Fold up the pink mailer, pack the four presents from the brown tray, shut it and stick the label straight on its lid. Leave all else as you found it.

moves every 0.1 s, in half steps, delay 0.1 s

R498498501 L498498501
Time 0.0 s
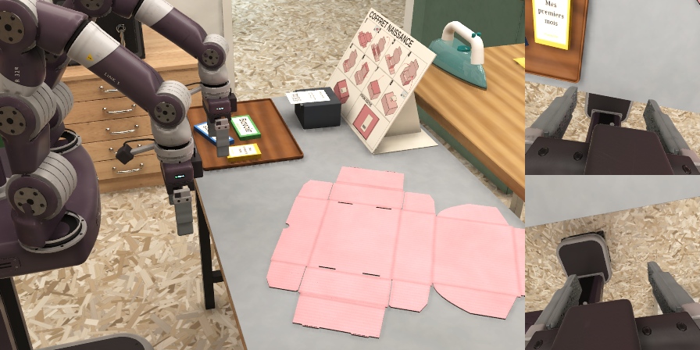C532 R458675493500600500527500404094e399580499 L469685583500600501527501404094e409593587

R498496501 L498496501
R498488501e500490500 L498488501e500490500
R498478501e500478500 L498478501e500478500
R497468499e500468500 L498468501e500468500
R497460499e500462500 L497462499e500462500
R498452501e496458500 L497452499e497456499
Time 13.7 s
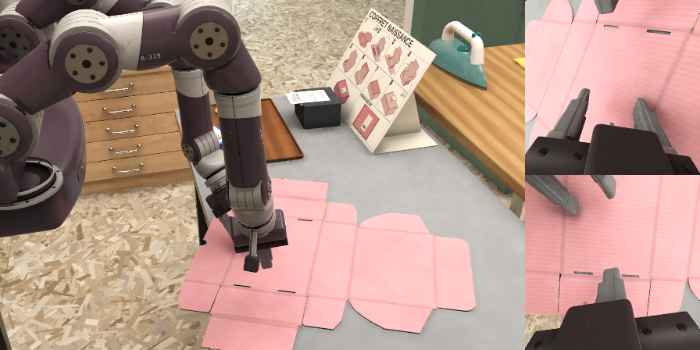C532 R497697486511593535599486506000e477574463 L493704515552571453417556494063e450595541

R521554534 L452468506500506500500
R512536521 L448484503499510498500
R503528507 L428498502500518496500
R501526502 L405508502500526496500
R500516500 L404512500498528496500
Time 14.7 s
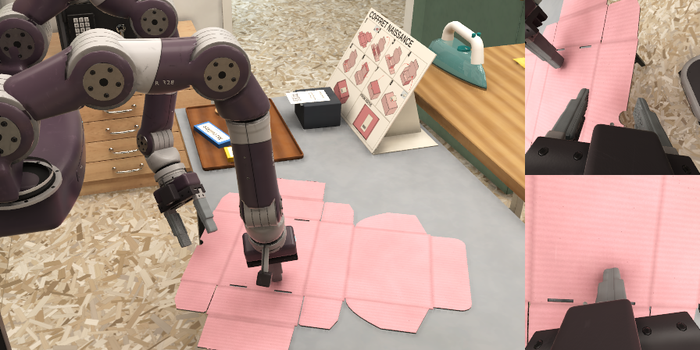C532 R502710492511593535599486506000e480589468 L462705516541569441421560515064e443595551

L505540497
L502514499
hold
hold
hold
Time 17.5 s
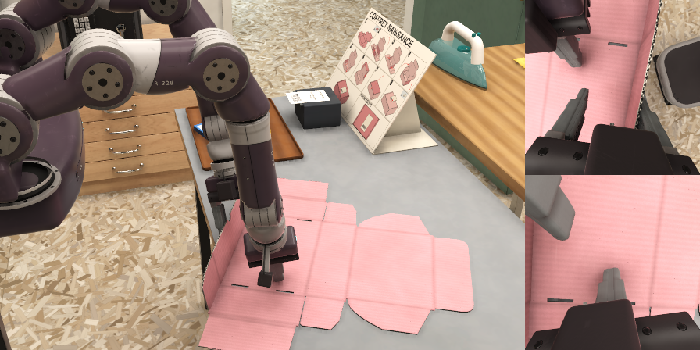C532 R503710492512593535599485506000e480589468 L484700510515591461405524520065e455581534

L482528504506500522500
L470528506504500527500
L463530507505500529500
L474520506505500520500
hold
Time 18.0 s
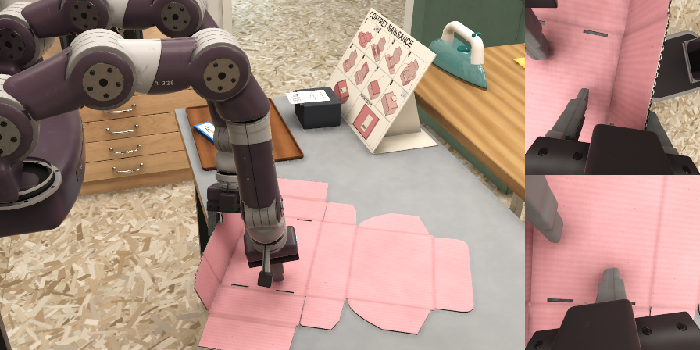C532 R503710492512593535599485506000e480589468 L478708511494594466402501520064e460587532

L498500501501500502500
hold
hold
R493510499 L506496499500500500460
R493504499 L512492501499500498460
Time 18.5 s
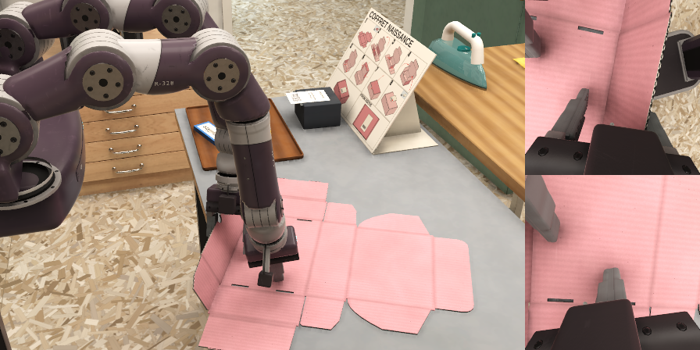C532 R503710492512593535599485506000e480589468 L477708511492594467402499520063e460588532

R493500499 L509492500499500498460
R493498499 L502496499500500500475
R493496499 L497498499
R490488498 L495498498500498500500
R484454490 L481500494500488500500
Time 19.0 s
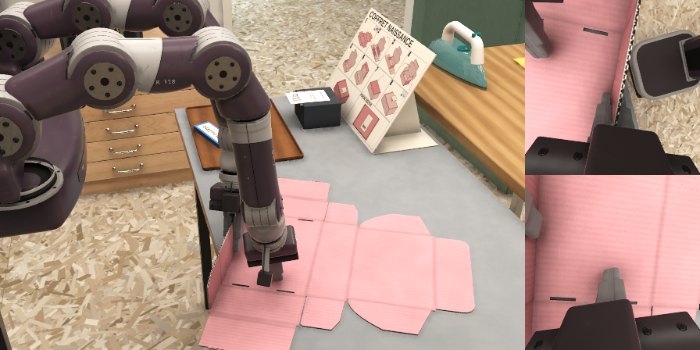C532 R502710492511593535599486506000e480588468 L479707511493594466402500521007e460587532

R473420480498498501500 L466500485500476500500
R455410466496496502500 L458498482501470502500
R439422456495494504500 L454500482499470503500
R424446448495492507500 L456500483499470503500
R412468438494488510500 L456500483499470503500
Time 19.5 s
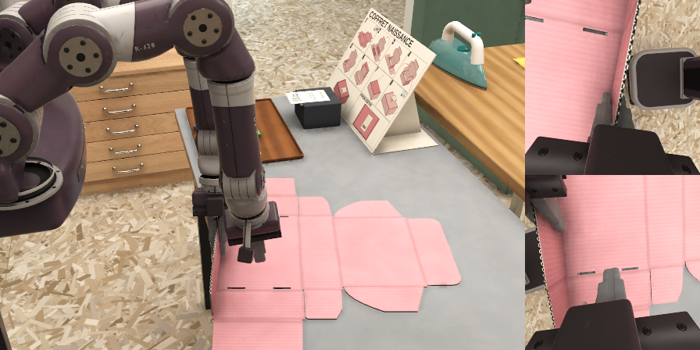C532 R492691484509594533599487510000e475570463 L471707507501594466400501498007e457585529

R406480434493486512500 L458500482499470503500
R402482432491486513500 L459500484499472503500
R403484434490486512500 L473500491500482500500
R409484440490486512500 L488500497
R439490461
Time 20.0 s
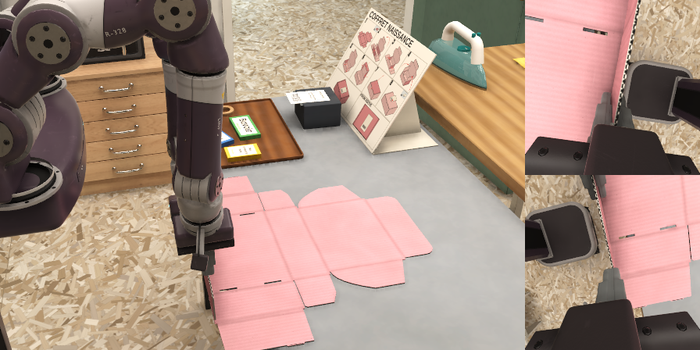C532 R468686467497596527598497522000e469561453 L463707504509594467403501476007e451584524

L498500501499500503500
R493500499
R496500502
hold
hold
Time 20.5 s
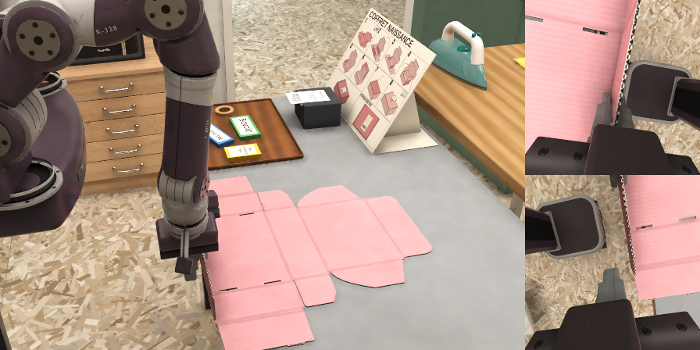C532 R463685464494597525597500524000e467559449 L463707504508594467403500477007e451584524

L494500501
hold
hold
hold
R501544502
R504584505
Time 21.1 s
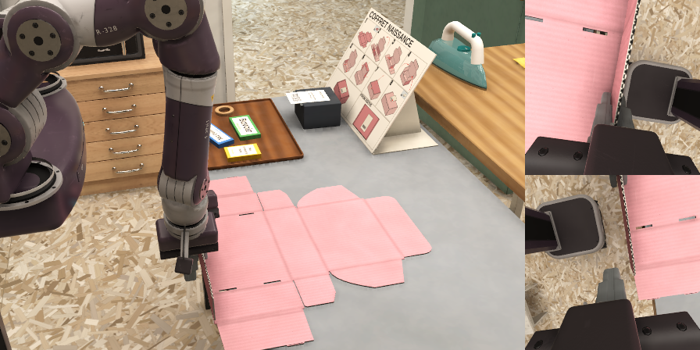C532 R463685464494597525597500524000e468559449 L463707504509594467403501477007e451584524

R507578505
R509546505
R518522505
R530510508
R547502515
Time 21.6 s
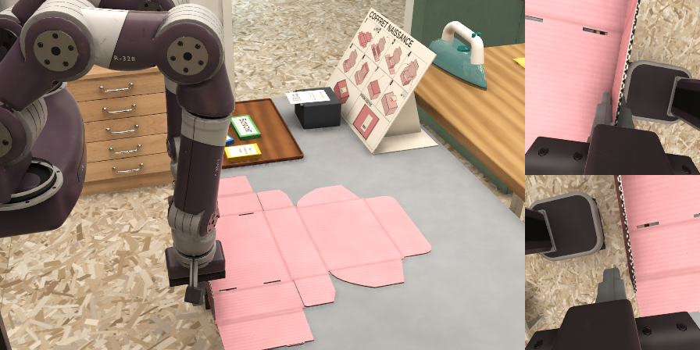C532 R466700465494596525597500524000e473575451 L463707504508594467403500476007e451584524

R561498524502500499500
R559498534504500500500 L496500502
R550498543509500500500
R533498555512500501500
R522498563512502501500
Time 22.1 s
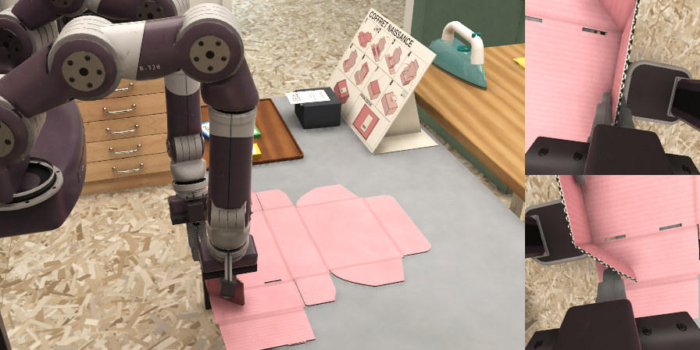C532 R479701471492596528597501524000e479576455 L463708504509594467403500476007e451584524

R507498565514502502500
R492498562514500502500
R474498557514500502500
R463498556512500503500
R471498536
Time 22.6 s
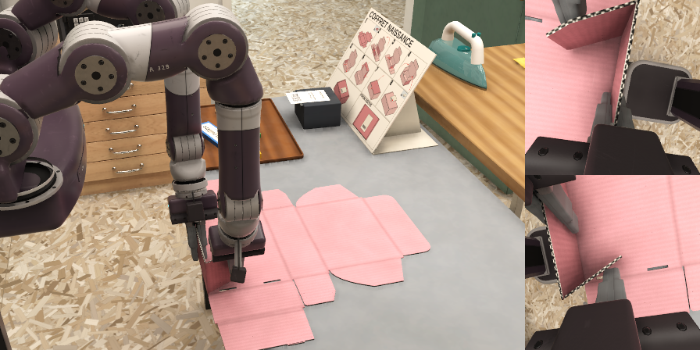C532 R480701487490592539597500524000e479579464 L463707504508594467403500476007e451584524

R487492511504500500500 L497498499
R501454488505500496500 L497492499498500501500
R507418474505500493500 L497488499496500500500
R510420471505500493500 L496486500
R519442471505500496500 L496486502493500499500
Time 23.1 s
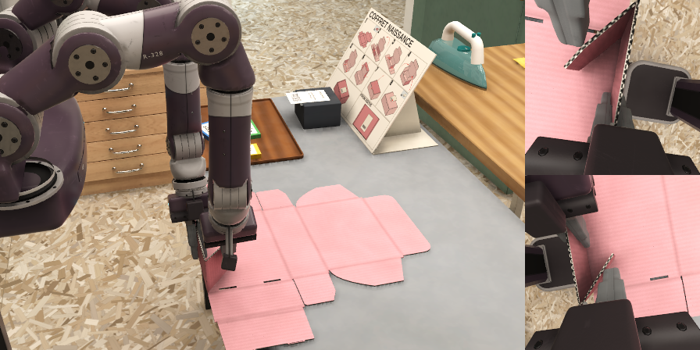C532 R478692489492590544597497524000e476571463 L463706504509594466403500476007e451583525

R539468470506500499500 L498486501
R561484466508498498500 L498486501494500501500
R579498457510498497500 L498488501496500500500
R592502451512500497500 L498488501495500498500
R595504449512500497500 L497488499495500498500
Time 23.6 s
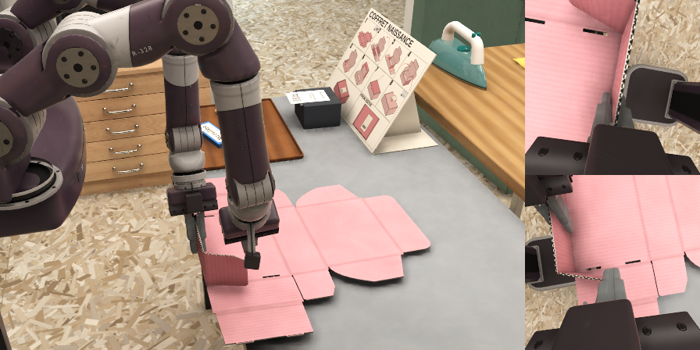C532 R491684480494587550597492524000e477566451 L462703504509592463403500476007e451580527

R595506449512500497500 L496488500494500501500
R591514454510500497500 L496486502494500501500
R585526459510500497500 L498482501493500499500
R570552470510500497500 L498480501493500499500
R554576483507500497500 L496482502493500499500
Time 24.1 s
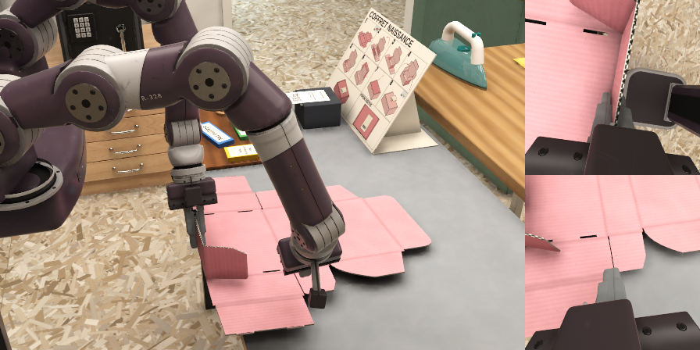C532 R515688467495581558596489524000e482581438 L462699504510591459403500476007e450578529

R538584495505500496500 L496488502493500499500
R525574501505502496500
R512550507
R504524513
R496508529
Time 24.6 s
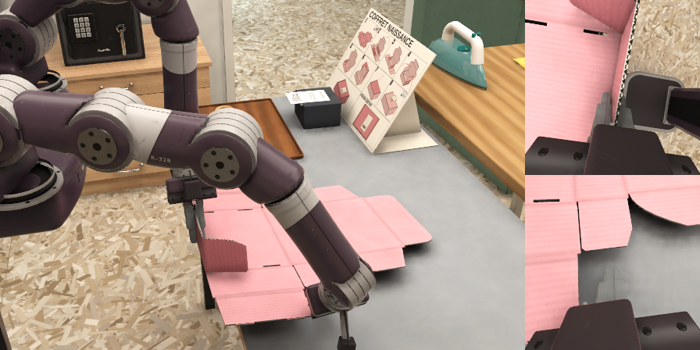C532 R524706465495578562596487524000e484607436 L462697504511589457403500476007e450576530

R490502538
R490494534497500499500
R493488523494500501500
R497476517487500504500
R500464513478502506500
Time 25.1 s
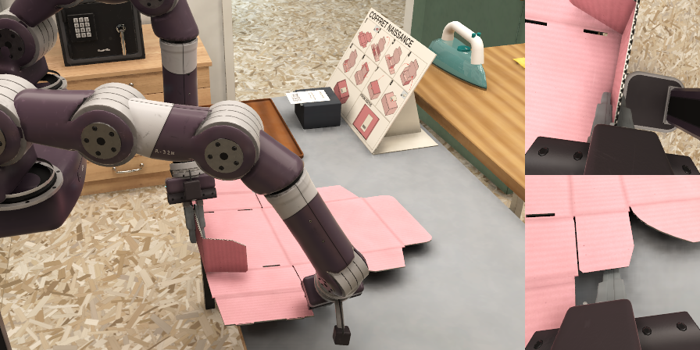C532 R523707472496580560596487524000e485605441 L462697504511589457403500476007e450576530

R498458519478502504500 L497502499500500500500
R495460527482500500500 L496510500503502501500
R489466537485500496500 L497518499505504502500
R485474547487502491500 L497526499506504504500
R478486560485502487500 L496536497509502505500
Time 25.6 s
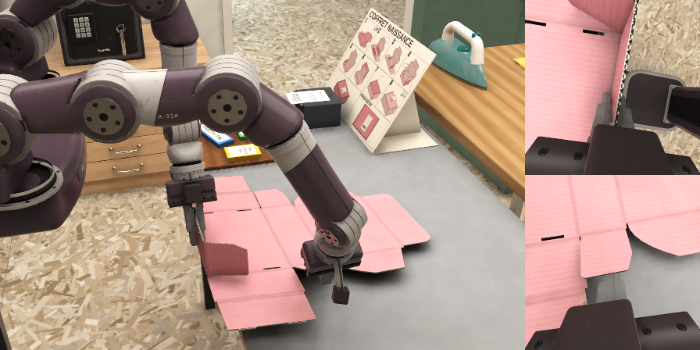C532 R523698477495589546597492524000e485591450 L462699504511591459403500475007e450578529

R474496570484502485500 L496540497511502504500
R474502575483502488500 L497530499507502501500
R476508574485502492500 L497514499504502500500
R480518570487502495500
R484528559490502498500
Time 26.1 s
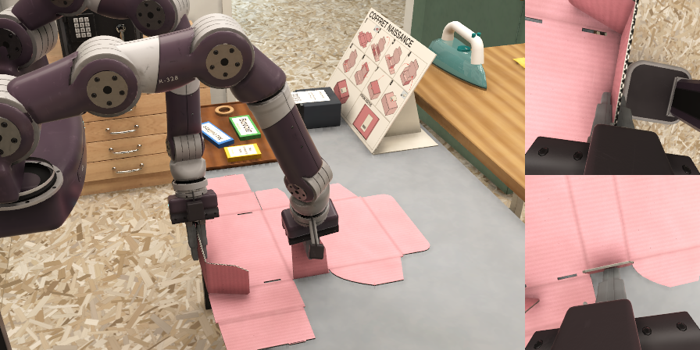C532 R518698495506594533596486524000e480583468 L463707504509594467403500476007e451584524

R491520536495502498500 L496500500
R496504506
R504484467
R512472438
R515474430499500498500
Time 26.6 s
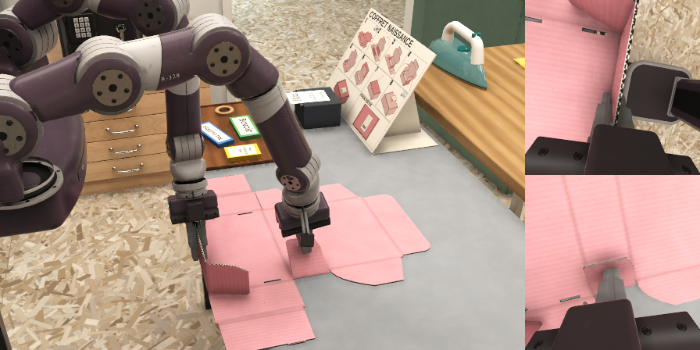C532 R516701500507596528596486523000e479585473 L463707504509594467403500476007e451584524

R512488434
R511502430496500495500
R510512429495500494500
R506510453
hold
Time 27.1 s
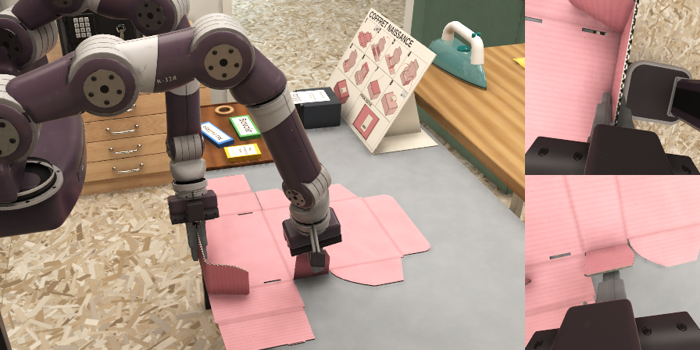C532 R520699482510596527596483523000e481582461 L463707504509594467403500476007e451584524

hold
hold
R497498499499500498500
R497498499499500498540
R496498500500500500540
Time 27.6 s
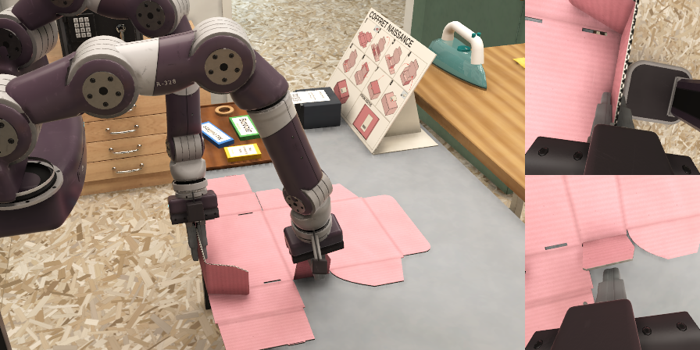C532 R521700480511596526596483524000e482582460 L463707504509594467403500476007e451584524

R496498502500500500540 L498500501
R498498501500500500540 L501500502
R498500505500500500538
R493508523502500508500
R491516542504498513500
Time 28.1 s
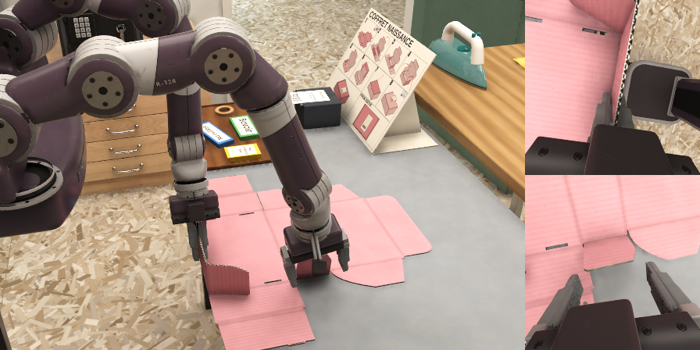C532 R521700480511596526596483524090e482582460 L463708504508594467403500477007e451584524

R490518543503496514500
R490514534503498512500
R486506518502498508500
R482500504 L498498501501498502500
R480492496500500500500 L498498501501496502500
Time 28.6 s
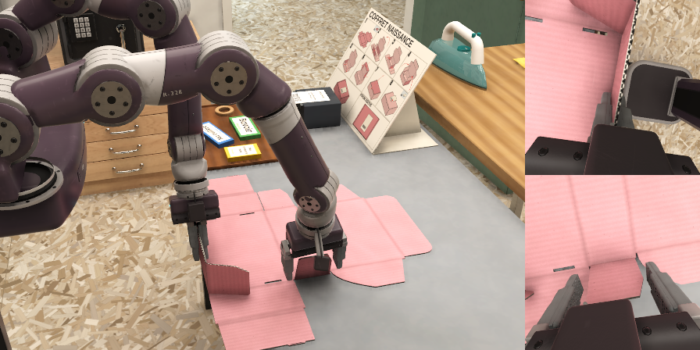C532 R518704488500596528597493525090e482589465 L463708504508594467403500477007e451584524

R479484493 L498500501500494500500
R471476490496500502500 L498500501500494500500
R463468489495500504500 L501498502500494500500
R457466490494500505500
R453470490494500505500
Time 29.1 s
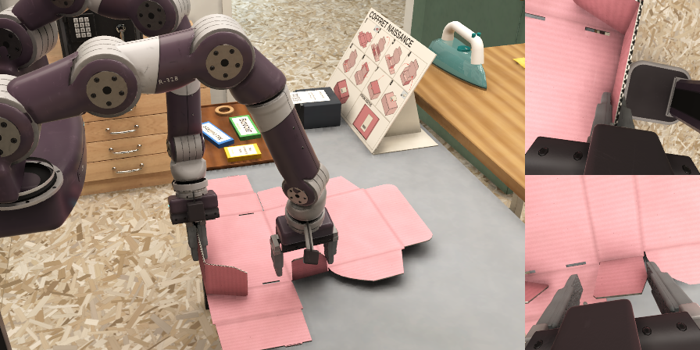C532 R513699487500596526597493525091e481581465 L463708504508594467403499475008e451584525

R450476489493500508500
R453478490495500507500 L500500500500498500500
R449482491494500505500
R447488492492500506500 L496498500500504500500
R448496494492500506500
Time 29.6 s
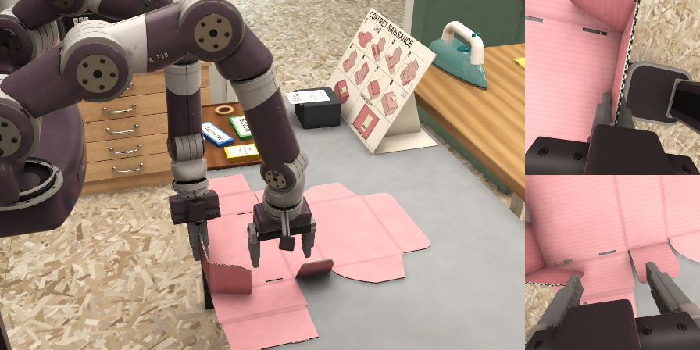C532 R502693484496598521597499525090e477572466 L463708504509594467404500474007e451584525

R450502493 L496500500500504500500
R453508494496498502500
R460510495496498497500
R472510498 L497498499499502503500
R483508502 L497498499
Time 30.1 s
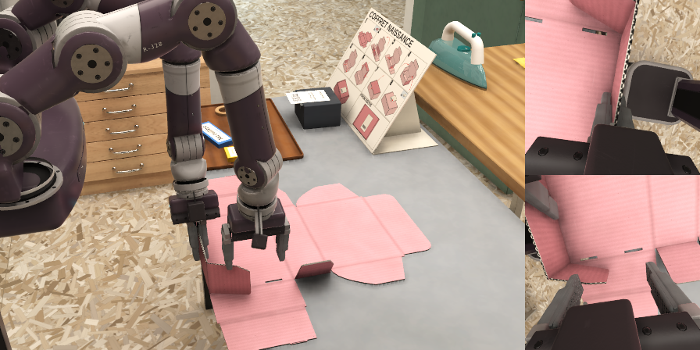C532 R490693483494598517597501525089e475569468 L463708504509594467403501476007e451584525

R486510509
R487508515
R488508512
hold
hold
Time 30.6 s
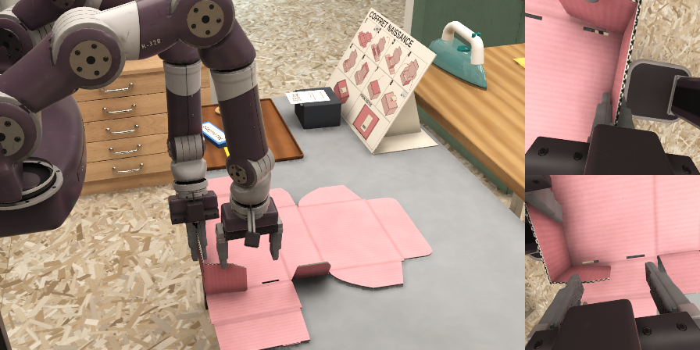C532 R488694484495599516597501526088e474569470 L462708504508594467402500478007e451584525

hold
R497506504 L504496498500496500517
R499506503 L504496494
R502504504 L506492475496498500500
R506504504 L506492457489502501500
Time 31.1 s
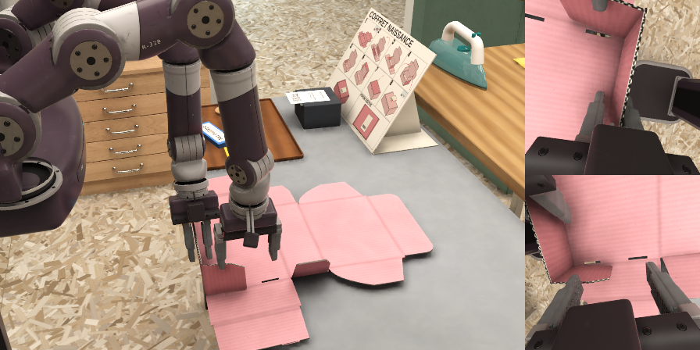C532 R487694484494599516597502526090e474570470 L463708503508594467403500477024e451584524

R504504503 L510490446488502499500
L509490449488502499500
L504492467
L501496488
L499498498497500499500
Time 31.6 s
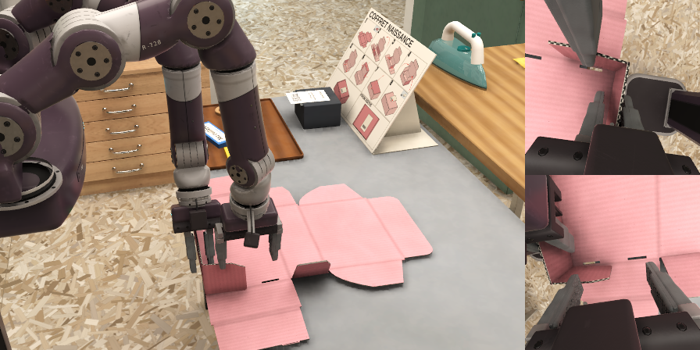C532 R488694484494598516597502526090e474570470 L465706492508591459402499479024e451584519

hold
hold
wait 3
L501498502
hold
hold
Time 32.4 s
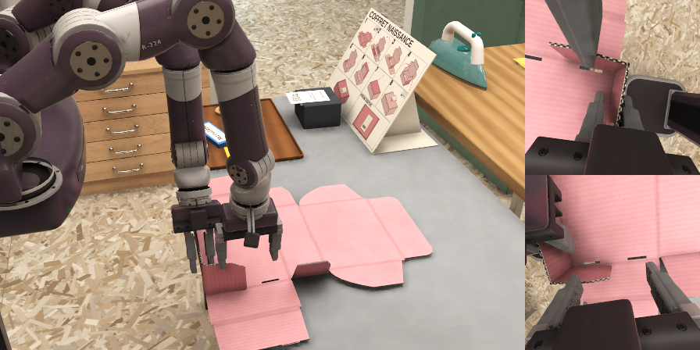C532 R488694484494598516597502526090e474570470 L466706492508590458402499479024e451585519

hold
R504498503 L497500499500500500476
R504490503
R512478501
R521470501 L498498501
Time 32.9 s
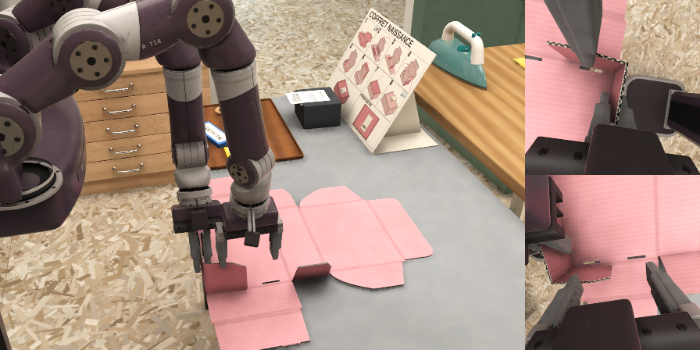C532 R488693484494598516597502526090e474569470 L466706492508591458402499479007e451585519

R538476501505500497500 L498498501500498500500
R555490502510500497500 L498498501500496500500
R580500504516500497500 L498500501500496500500
R598502506518502496500
R598504506518500496500
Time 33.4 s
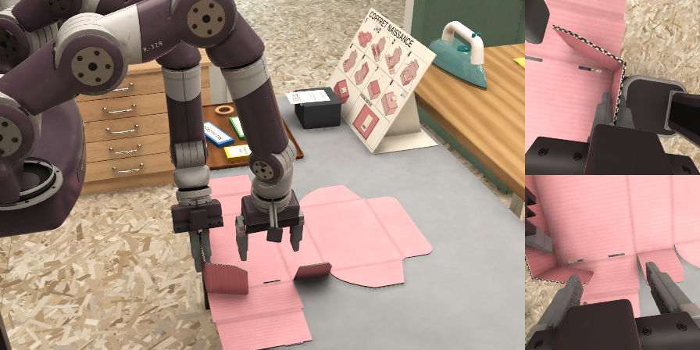C532 R500690485495597523597499525090e476569466 L466706492509591459403500477007e451584519

R581508507516500497500
R556520506512500497500
R533534504507502497500
R512552503
R503560501
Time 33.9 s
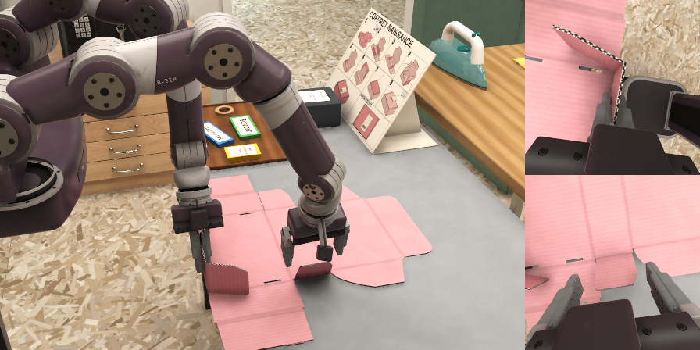C532 R519694486497594534597494525090e482582460 L466706492510591459403500477007e451584519

R498542501501500497500
hold
hold
hold
hold
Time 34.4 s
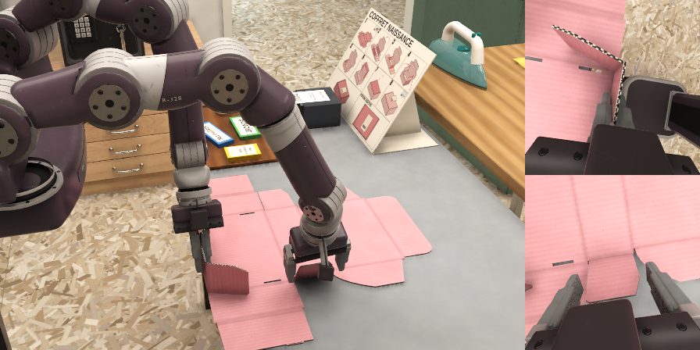C532 R519703486498594535597493525090e483590460 L466706492510591459403500477007e451585519

hold
L494500501
hold
hold
hold
R487500495 L496500502501498502500
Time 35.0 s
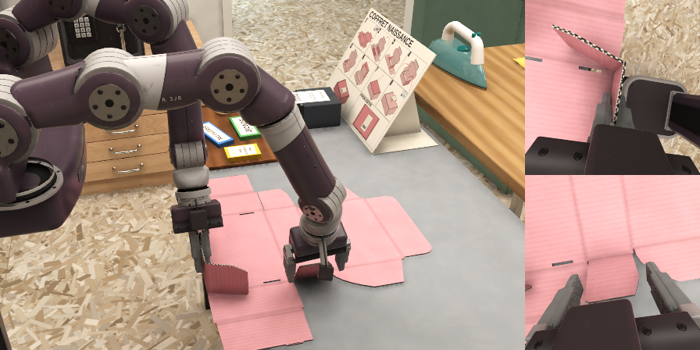C532 R519703486498594535597493524090e483590460 L466706492510591459403500477007e451585519

R475500490498502501500
R475496490 L498500501501496502500
R478488495
R475480499496500502500 L499500503500496500500
R470474501495500503500 L501498502500496500500
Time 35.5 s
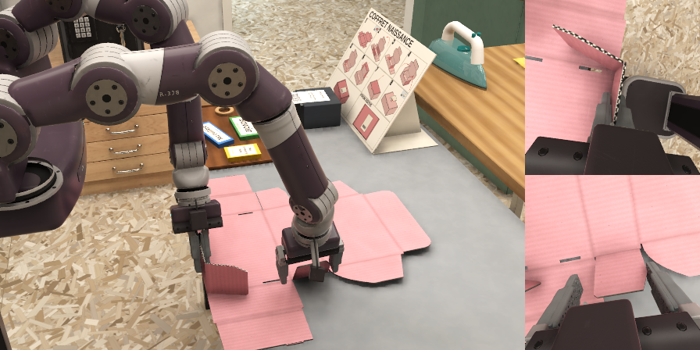C532 R516702484499594534597493523091e483587460 L465706492510591459403499476007e451584518

R465472501493500503500 L501498502
R465472501493498503500
R474482501495498504500
hold
hold
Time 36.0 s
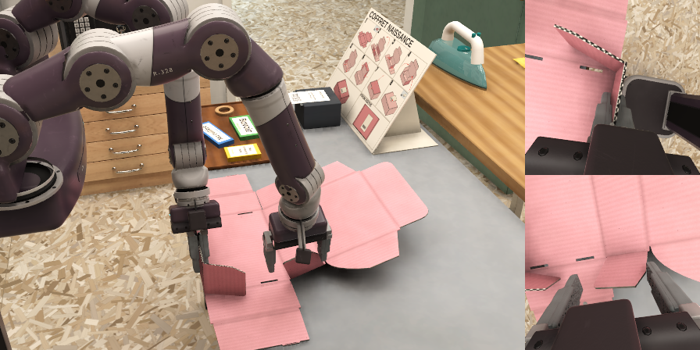C532 R510695484498595530597495523091e480578462 L465706492509591459403499476007e451585518

hold
R475492499495500503500
R458482496493500503500
R447480497491500504500
R446486495489500505500
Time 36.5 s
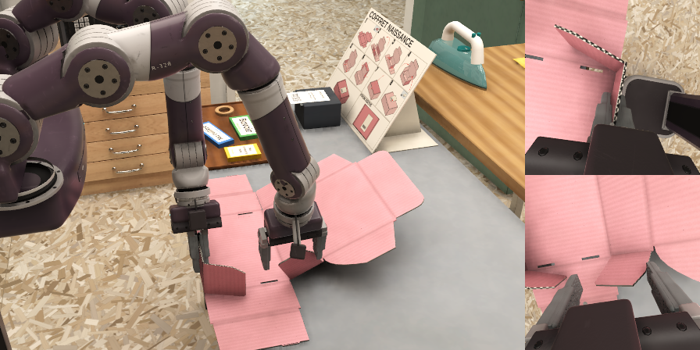C532 R507693484498596527597496523091e479575463 L465706492509591458403498476007e451584519

R444492494490498507500
R444498494491498509500 L505498502501498497500
R444506494491500509500
R446512493492500506500 L504498500500498500500
R451518495493498503500 L504500500500498500500
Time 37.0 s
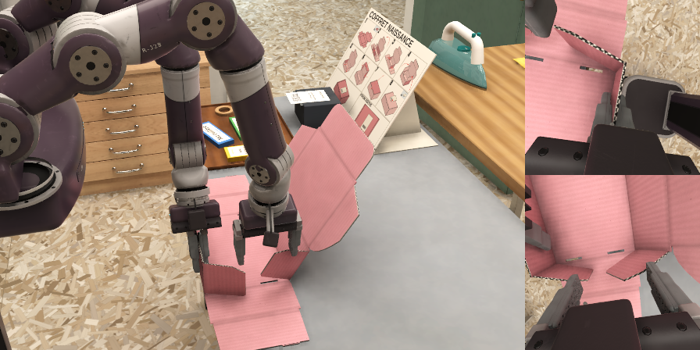C532 R495691483495598520597500523090e475568466 L465706492509591458403499477007e451585519

R461520497494498501500
R470520499
R481518502
R487516511
R488516517
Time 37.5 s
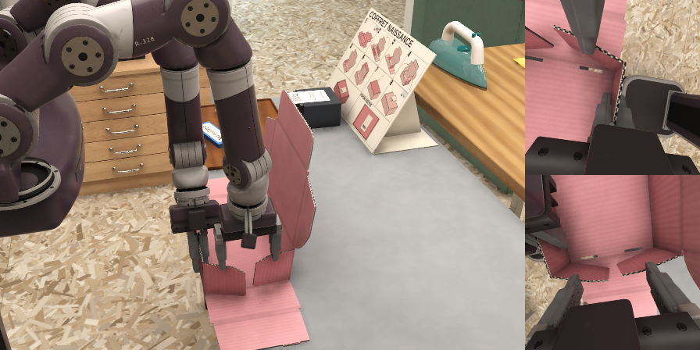C532 R488693482497599517597499523089e473568468 L465706492509591459403499477007e451585519

L501498502500502500500
R492512506
hold
hold
L500498500500500500540
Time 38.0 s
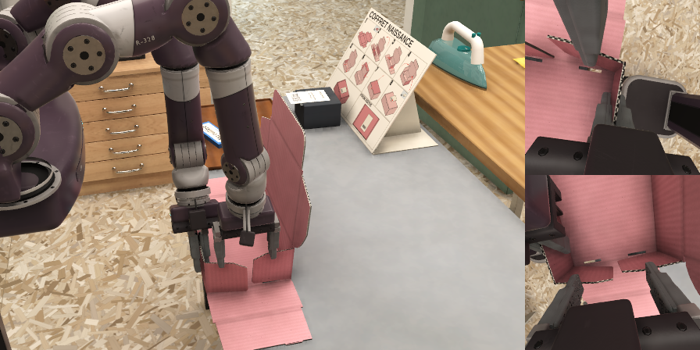C532 R487693484496599517597500524088e473569470 L465706492510591459403500477007e451585519

R494514501 L499498507501500502540
L492494544506500504540
L486492587511500504540
L482488609512500503540
L480488614515500504512
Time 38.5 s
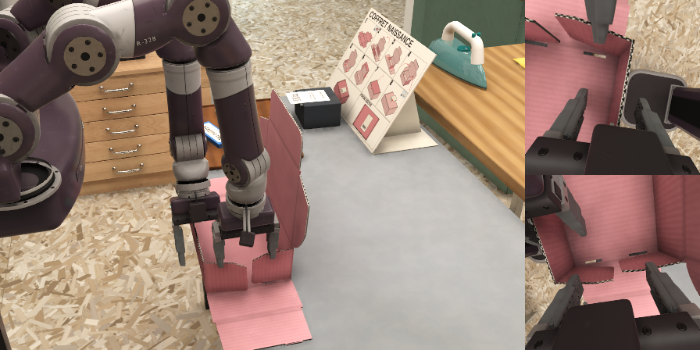C532 R487693484495598517597501524089e473569470 L464705501508592462403499477082e452583524

L481490612515500504500
R498514501 L483494611512500503500
L486496609508500503500
L489498610506500504500
L490500612505500502500
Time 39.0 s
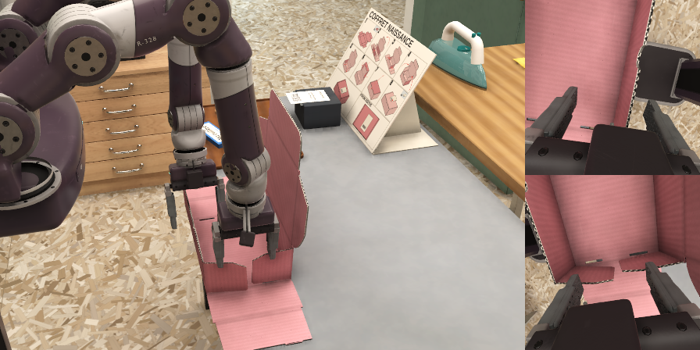C532 R487693484495598517597501524089e473569470 L460702530507596471403500477094e452578546

L491500609504500500500
L492500593505500502500
L496500575
L507500550
L518500529
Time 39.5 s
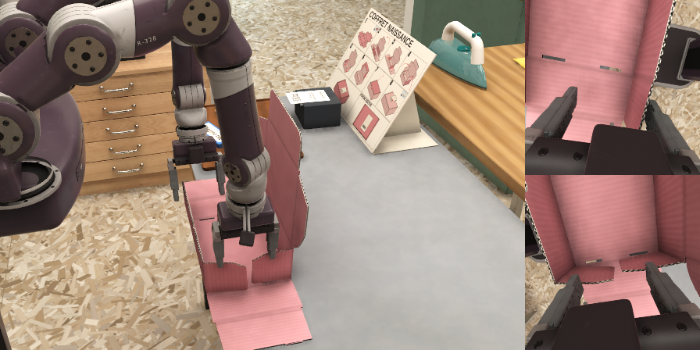C532 R487693484495599516597501524089e473569470 L458702555505596474403499477094e449578568

L537498511
L551498500
L555498485
L551500468
L541500451
